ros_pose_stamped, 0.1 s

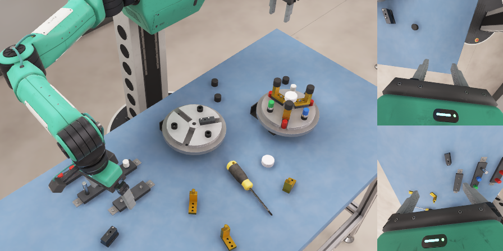R 624 -621 211, 10 15 -98, -97 -21 -13, 110. L 395 237 198, 0 0 -100, -100 0 0, 56. Base. Camera 1193 -872 1116, -50 43 -75, 66 75 0
right_pose: {position: {x: 0.6241, y: -0.6207, z: 0.2108}, orientation: {x: -0.778, y: 0.622, z: 0.010, w: 0.091}}
right_gripper: {position: 0.1100}
left_pose: {position: {x: 0.3945, y: 0.2372, z: 0.1984}, orientation: {x: -0.708, y: 0.706, z: -0.001, w: 0.002}}
left_gripper: {position: 0.0558}
base: {forward: 0.0000, left: 0.0000, turn_left: 0.000}

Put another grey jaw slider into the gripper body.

right_pose: {position: {x: 0.6145, y: -0.6397, z: 0.2155}, orientation: {x: -0.794, y: 0.607, z: 0.002, w: 0.033}}
left_pose: {position: {x: 0.3943, y: 0.2371, z: 0.1981}, orientation: {x: -0.708, y: 0.706, z: -0.001, w: 0.001}}
base: {forward: -0.0001, left: 0.0000, turn_left: 0.000}
